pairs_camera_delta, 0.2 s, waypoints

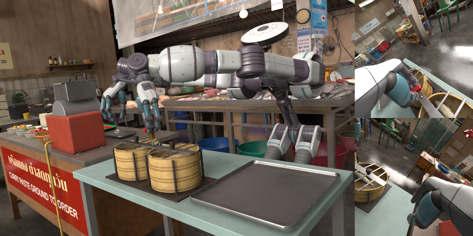R -282 -8 1319, 11 98 16, -70 19 -69, 34, tips 21 31 153, 30 85 154, 6 85 154. L -98 33 1025, 11 98 15, -41 -10 91, 9, tips 21 -42 152, 30 -72 154, 5 -71 154. Base. Camera 379, -11 -98 -15

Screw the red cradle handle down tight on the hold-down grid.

R: position x=+0 y=+0 z=+0 grip=+1 thumb thumb_x=+0 thumb_y=+0 thumb_z=+0 index index_x=+0 index_y=+1 index_z=+0 middle middle_x=+0 middle_y=+0 middle_z=+0 | L: position x=+2 y=+6 z=+0 rotation rx=-0.1 ry=+0.0 rz=-0.1 grip=-9 thumb thumb_x=+5 thumb_y=-34 thumb_z=-15 index index_x=-1 index_y=+22 index_z=-10 middle middle_x=+1 middle_y=+14 middle_z=-7 | base forward=+0 left=+0 turn_left=+0.0
